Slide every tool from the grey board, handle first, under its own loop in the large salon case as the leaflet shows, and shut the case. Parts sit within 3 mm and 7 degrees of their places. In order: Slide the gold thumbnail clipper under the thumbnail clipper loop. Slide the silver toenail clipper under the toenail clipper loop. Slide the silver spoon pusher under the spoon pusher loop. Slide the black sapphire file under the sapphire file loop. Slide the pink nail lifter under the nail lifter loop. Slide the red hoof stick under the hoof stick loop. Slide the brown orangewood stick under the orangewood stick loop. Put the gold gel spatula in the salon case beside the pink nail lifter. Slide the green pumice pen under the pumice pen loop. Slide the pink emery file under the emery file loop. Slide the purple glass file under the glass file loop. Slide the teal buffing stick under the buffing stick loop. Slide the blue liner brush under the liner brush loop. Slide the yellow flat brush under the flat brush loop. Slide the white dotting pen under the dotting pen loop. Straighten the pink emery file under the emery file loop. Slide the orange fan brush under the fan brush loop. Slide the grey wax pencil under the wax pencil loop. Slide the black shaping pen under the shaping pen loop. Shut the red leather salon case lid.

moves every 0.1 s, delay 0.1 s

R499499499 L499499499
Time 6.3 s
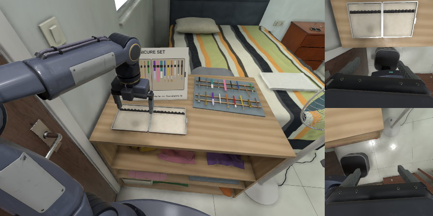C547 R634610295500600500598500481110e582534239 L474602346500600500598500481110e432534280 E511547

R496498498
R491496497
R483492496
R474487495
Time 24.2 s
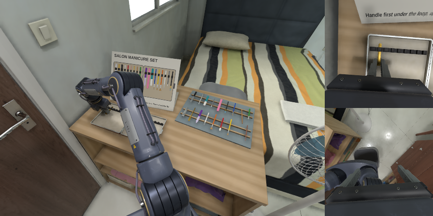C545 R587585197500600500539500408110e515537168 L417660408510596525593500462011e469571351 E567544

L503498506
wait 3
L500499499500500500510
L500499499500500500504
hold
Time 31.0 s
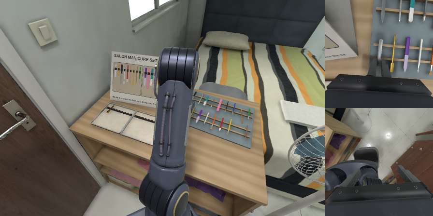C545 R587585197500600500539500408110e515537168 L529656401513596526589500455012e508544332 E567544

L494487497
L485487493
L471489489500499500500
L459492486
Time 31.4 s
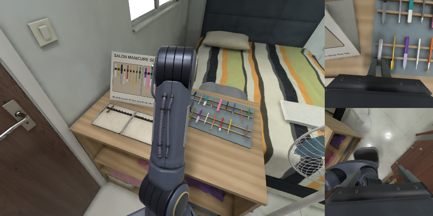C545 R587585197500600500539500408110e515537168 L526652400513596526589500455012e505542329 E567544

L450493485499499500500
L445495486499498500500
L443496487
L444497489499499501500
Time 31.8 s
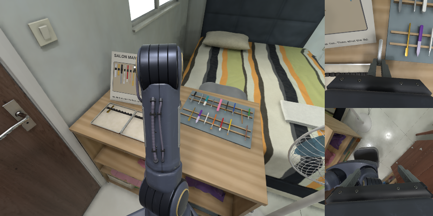C545 R587585197500600500539500408110e515537168 L507650395513596526590499456012e497539323 E567544

L443497491499499501500
L443498493
L442499495500498501500
L443499496499498501500
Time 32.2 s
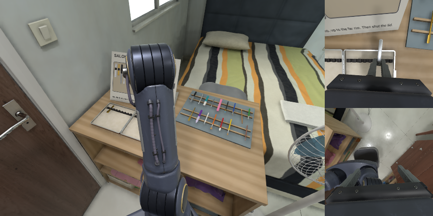C545 R587585197500600500539500408110e515537168 L484649391512596525591499458012e492538322 E567544

L443500497
L443499499499499500500
L442500501500498501500
L442501503500498501500
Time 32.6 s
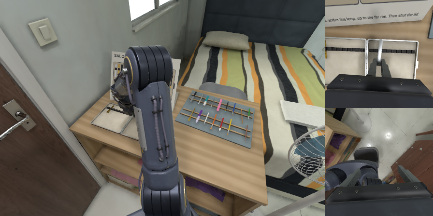C545 R587585197500600500539500408110e515537168 L461649390511596524591499459012e490542328 E567544

L443502505
L443502506499499501500
L444502508e479529527
L444503510500498501500e475533526
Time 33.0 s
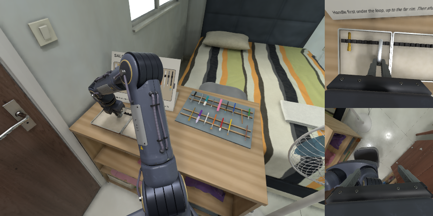C545 R587585197500600500539500408110e515537168 L437650392510597523592500461012e484551338 E567544

L446505511
L453506511500499500500
L462507510500499500500
L474508508
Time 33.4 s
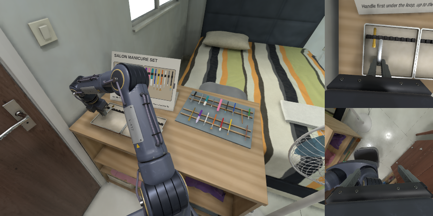C545 R587585197500600500539500408110e515537168 L415652396510597522593499463012e473564347 E567544

L484510505
L494511502
L499510500
hold
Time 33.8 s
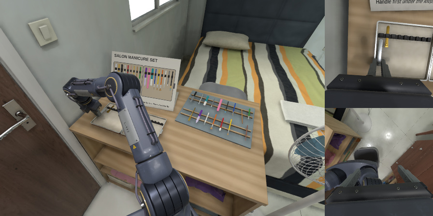C545 R587585196500600500539500408110e515537168 L408656398509597522593499463012e467572350 E567544

hold
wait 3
L501499499
L502499500
hold
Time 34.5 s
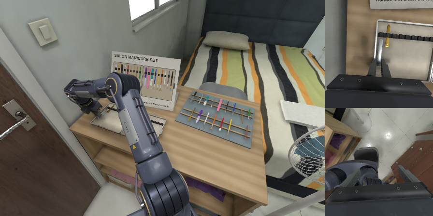C545 R587585197500600500539500408110e515537168 L408657398509597523593500463012e466572350 E567544

hold
hold
L501501500500498500500
L501502501500497500500
L501502501
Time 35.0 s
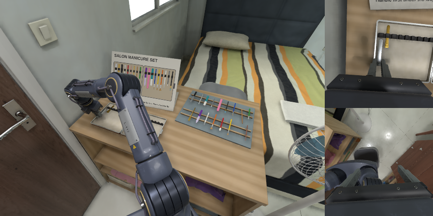C545 R587585197500600500539500408110e515537168 L408658399509597523593500464012e467572350 E567544

L501500502
L502499503
L503499505
L504499507
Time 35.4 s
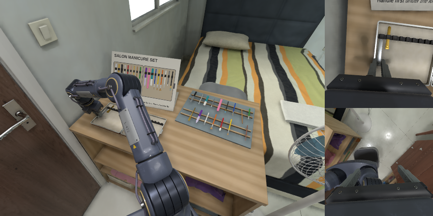C545 R587585197500600500539500408110e515537168 L408658400509597523594500466012e467573351 E567544

L505499510
L506499513
L507499515
L506499514
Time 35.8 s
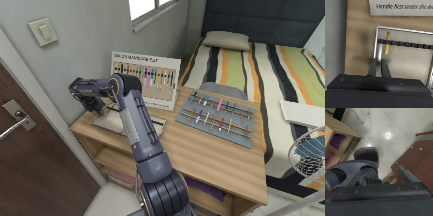C545 R587585197500600500539500408110e515537168 L410658404509597523594500466012e468574352 E567544

L505499511
L503499506
hold
hold
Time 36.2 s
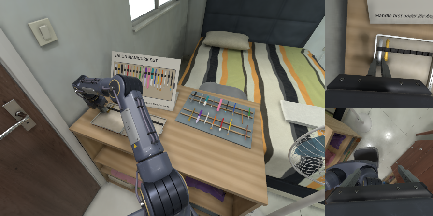C545 R587585196500600500539500408110e515537168 L412658408509597523594500466012e468576353 E567544

hold
L501499499500500500510
L501499499500500500504
hold
L500498499
hold
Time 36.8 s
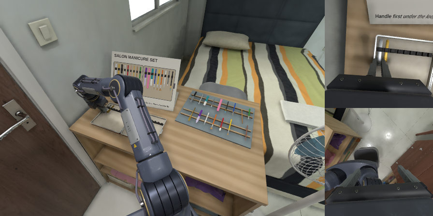C545 R587585196500600500539500408110e515537168 L412659409509597523594500466016e468576353 E567544

hold
L500497499
L500491499
L505486498500498500500
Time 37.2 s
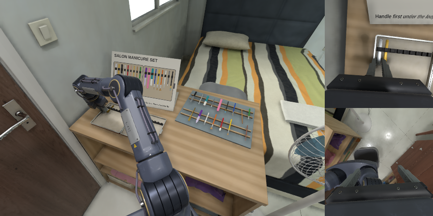C545 R587585196500600500539500408110e515537168 L412658409509597523594499466016e468576353 E567544

L514485494499493499500
L528487491499487497500
L540488488499480495500
L549489487498476494500
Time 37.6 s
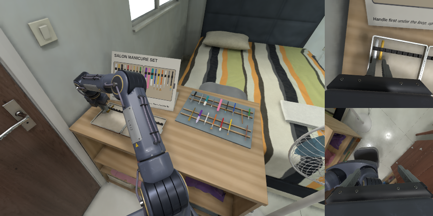C545 R587585196500600500539500408110e515537168 L417653407508597523597498475016e473570351 E567544

L554491488497473493500e537469487
L555493490497472493500e535473485
L556494493498471492500e531475482
L555495494498471492500
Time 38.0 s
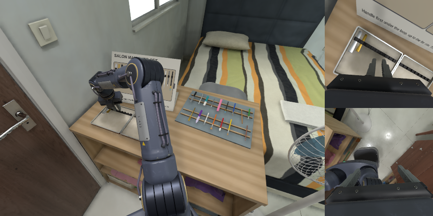C545 R587585197500600500539500408110e515537168 L438650403509597523599488512016e488557346 E567544

L556495496497470492500
L557496498497470492500
L557496500497470491500
L556497502497469491500
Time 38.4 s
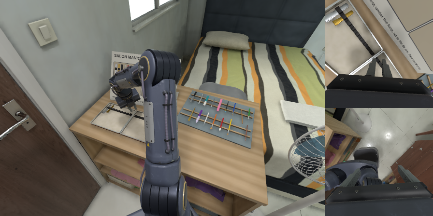C545 R587585197500600500539500408110e515537168 L461648401509597524584479551016e498548337 E567544

L556497505497469492500
L556497507497469492500
L556498508497469491500e527499495
L555499510497469491500e531503498
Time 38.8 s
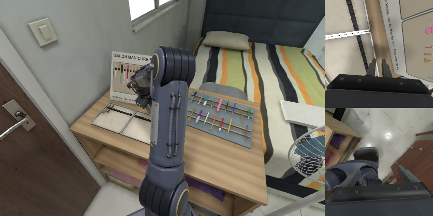C545 R587585197500600500539500408110e515537168 L484647403510596524552474582016e506544332 E567544

L554499512497470491500e534506500
L554498514497470491500e535509501
L554498516497469491500
L553499518497469492500
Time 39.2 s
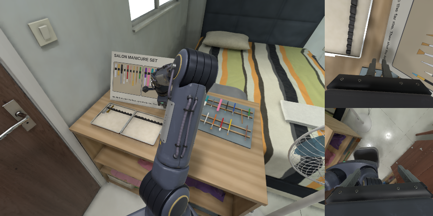C545 R587585197500600500539500408110e515537168 L506647408511596525509474596016e519547332 E567544

L551500520497470492500
L552500522497470491500
L549500523497471491500
L550501526497471491500
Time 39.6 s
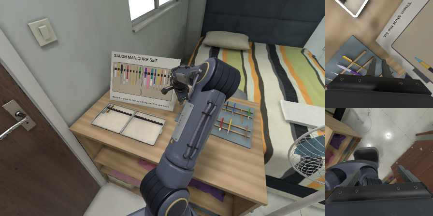C545 R587585197500600500539500408110e515537168 L527647417511596525466480592016e534554334 E567544

L548501528497471492500
L546502530498471492500
L545502532498472491500
L540503530498476492500
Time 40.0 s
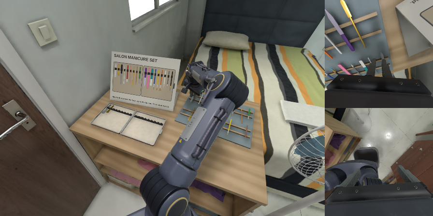C545 R587585197500600500539500408110e514537168 L547648428512596526430490571016e546568339 E567544

L532504527498480493500
L522504520499486495500
L513504513500491497500
L507502507
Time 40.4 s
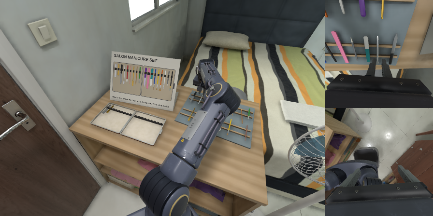C545 R587585196500600500539500408110e514537168 L561650439513596526412499548016e547582347 E567544

L502500503500498499500
hold
hold
hold
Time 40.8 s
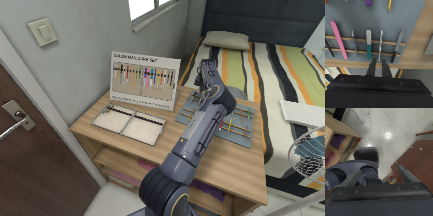C545 R587585197500600500539500408110e514537168 L563651442513596526410500544016e547585349 E567544

hold
hold
L498498498
hold
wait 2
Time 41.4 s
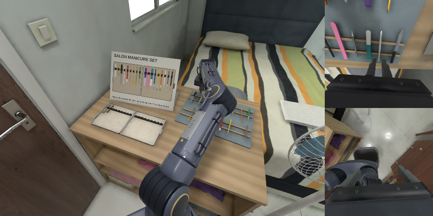C545 R587585197500600500539500408110e514537168 L563650441513596526410500544016e547584349 E567544

L500505500
L501511501
L501514502
L501511502
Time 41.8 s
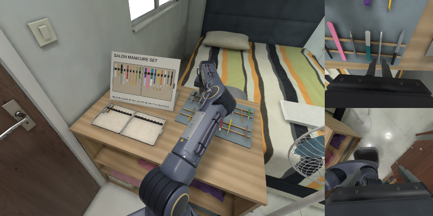C545 R587585197500600500539500408110e514537168 L563654442513596526410500544016e547586349 E567544

L500508500
L500506499
hold
hold
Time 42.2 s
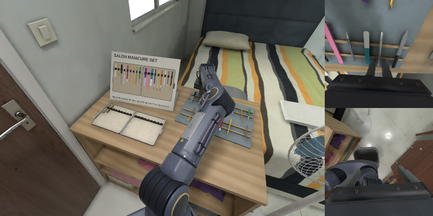C545 R587585197500600500539500408110e514537168 L563657442513596526410500544016e547588350 E567544

hold
L499498499500499500484
hold
L500499499
L500499499
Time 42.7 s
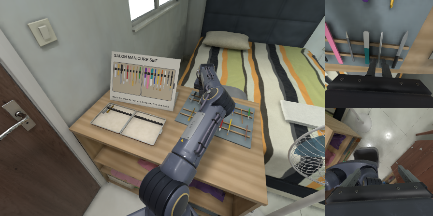C545 R587585197500600500539500408110e514537168 L563657442513596526410500543008e547588350 E567544

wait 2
L499498499
L499493499
L499488498501501500500
L493485491500506502500e503488492
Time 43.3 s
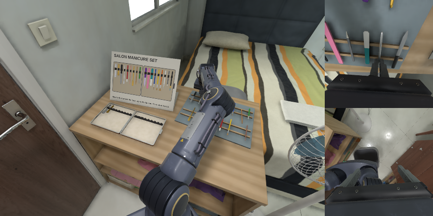C545 R587585197500600500539500408110e514537168 L563657442513596526410500543004e547588350 E567544

L485486482500511504500e506480487
L474488472499518506500
L467491464498523508500
L459493460497528509500
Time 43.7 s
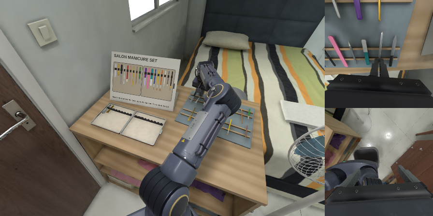C545 R586585197500600500539500408110e514537168 L558652436512596525417496556004e548580345 E567544

L456494459497530509500
L454496462496531509500
L452496463496532509500
L450497466496532508500e479475491
